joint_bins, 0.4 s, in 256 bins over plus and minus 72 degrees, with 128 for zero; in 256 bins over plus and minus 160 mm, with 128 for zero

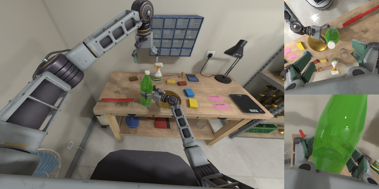R joints 13 4 -12 92 -107 45 -64, 674 -4 154, 59 80 -11, 81 -59 0, 93. L joints 93 13 -66 68 -99 104 -135, 666 5 407, 11 -10 -99, 14 99 -9, 112. Torso joints 460. Camera 109 4 669, 71 3 -71, 5 -100 0

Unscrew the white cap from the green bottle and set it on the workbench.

128 128 128 128 128 128 128 193 132 118 117 110 134 130 99 255 128
